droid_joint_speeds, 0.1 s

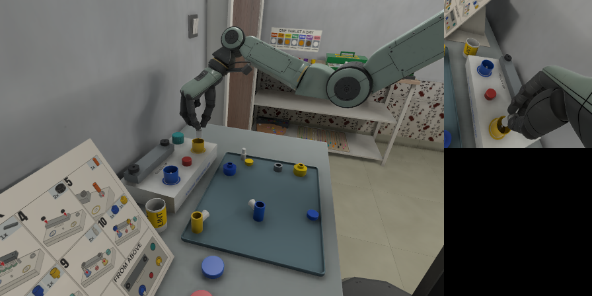R joints 24 40 67 31 -87 -54, 741 -172 954, 0 1 -100, 83 56 0, 4, tips 19 43 149, 31 65 150, 9 67 150, -14 50 70. Torso joints 691. Base. Camera 581 572 1291, 10 -87 -49, -99 -13 4

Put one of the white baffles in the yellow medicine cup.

[0.02, -0.01, -0.01, 0.01, 0.01, -0.03, 1.00, 0.000, 0.000, 0.000, 0.000, 0.000, 0.000, 0.000, 0.000, 0.000, 0.000, 0.000, 0.000, 0.001, 0.000, 0.000, 0.00]
